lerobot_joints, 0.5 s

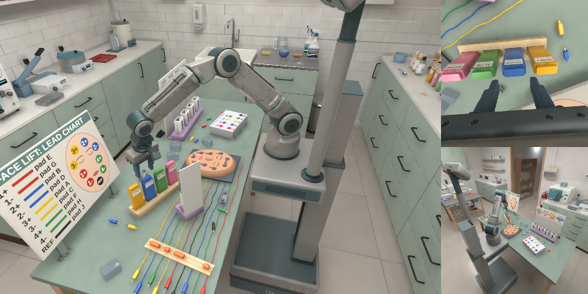R joints -28 40 18 82 -25 57 78, 552 358 177, 16 -7 -98, 41 91 0, 49. Torso joints 564. Base. Camera 61 1022 831, 22 -78 -58, -96 -27 -1
{"j1.pos": -28.1, "j2.pos": 40.4, "j3.pos": 17.7, "j4.pos": 81.7, "j5.pos": -24.7, "j6.pos": 57.4, "j7.pos": 78.5, "grip.pos": 45, "t1.pos": 564.1, "forward.pos": 0.0, "left.pos": 0.0, "turn_left.pos": 0.0}

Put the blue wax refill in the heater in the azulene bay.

{"j1.pos": -28.7, "j2.pos": 41.7, "j3.pos": 17.1, "j4.pos": 82.2, "j5.pos": -25.2, "j6.pos": 55.7, "j7.pos": 79.4, "grip.pos": 45, "t1.pos": 564.1, "forward.pos": -0.1, "left.pos": 0.0, "turn_left.pos": 0.0}
